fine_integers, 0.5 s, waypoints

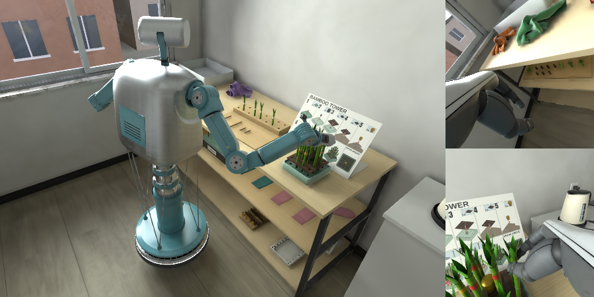R 351 -673 210, 61 34 -71, 51 -86 3, 0, tips 16 36 124, 17 57 125, 6 45 62. L 325 500 58, 0 0 -100, -82 -57 0, 12, tips 15 -27 124, 15 -67 125, 6 -43 74. Base. Camera -726 -954 879, 65 50 -57, 62 -78 2
35100,-67261,21005,-26498,-7488,-11005,48,1642,3574,12411,1679,5718,12527,638,4525,6221,32488,49990,5832,27850,-14524,73,1246,1538,-2749,12413,1518,-6676,12547,619,-4313,7361,0,0,0

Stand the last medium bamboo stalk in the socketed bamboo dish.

35082,-67300,19875,-26566,-7535,-10973,0,1699,4670,12077,1792,4708,12160,637,4525,6209,32487,49990,5833,27854,-14527,68,1267,1552,-2766,12414,1512,-6559,12545,608,-4326,7386,-2,-12,-2
